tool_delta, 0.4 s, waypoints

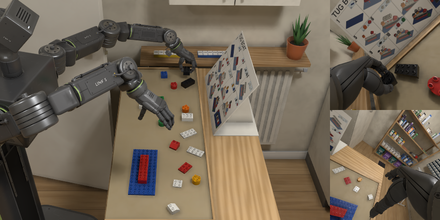R -18 841 972, 0 100 0, 97 0 -25, 81, tips 13 -10 103, 18 89 104, 3 90 105, -11 90 102, -24 88 86. L 120 1113 1658, 0 100 0, -100 0 4, 27, tips 12 -19 104, 20 -59 105, 5 -59 105, -9 -34 53, -18 -33 47. Base. Camera 1172, 1 64 77, 100 -1 0

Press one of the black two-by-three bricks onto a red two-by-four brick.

R500501500500500500500 L604444477500500500485t501486497i499508498m500507498r500500498l500499497 B500500500
